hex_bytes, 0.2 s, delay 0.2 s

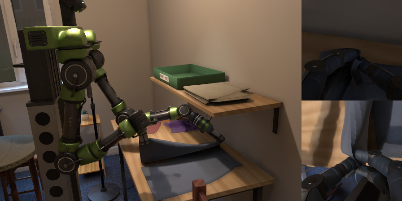R -67 518 1156, 9 87 49, 23 46 -86, 0, tips 0 -1 144, 12 12 146, -12 11 146. L 339 579 1256, 71 69 13, 27 -10 -96, 0, tips 0 14 145, 12 -1 147, -12 -3 146. Base. Camera 670, -2 27 96, 100 6 0

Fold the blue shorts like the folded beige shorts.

800800800800800800FFF800800800800800800800800800800800800800800800FFF80080080080080080080080080083569E7FF
